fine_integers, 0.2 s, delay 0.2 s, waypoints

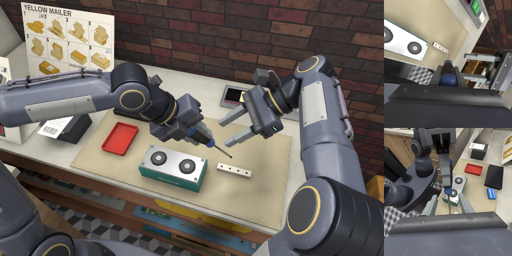R 441 -106 1042, -39 68 -62, 87 50 0, 52. L 409 -52 1039, 28 -49 -82, 41 -71 57, 29. Base. Camera 69 -184 1542, 56 25 -79, 37 -93 -4
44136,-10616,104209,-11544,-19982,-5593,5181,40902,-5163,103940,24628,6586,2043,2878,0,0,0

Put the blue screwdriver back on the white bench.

42388,-7452,101646,-11593,-19916,-5679,5181,40824,-5186,103998,24670,6737,1968,37,17,-38,-6
